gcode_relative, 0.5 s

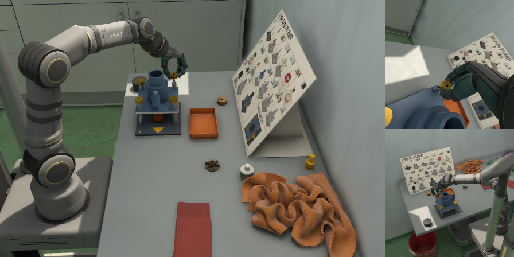R 373 354 126, 0 0 -100, 86 51 1, 18, tips 12 24 104, 18 55 105, 3 53 105. Base. Camera 410 -754 809, 1 77 -63, 100 -3 -1

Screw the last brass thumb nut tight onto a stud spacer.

G91 G1 X0.1 Y0.4 Z-13.1 A0.2 B0.1 C-0.7 S3.0
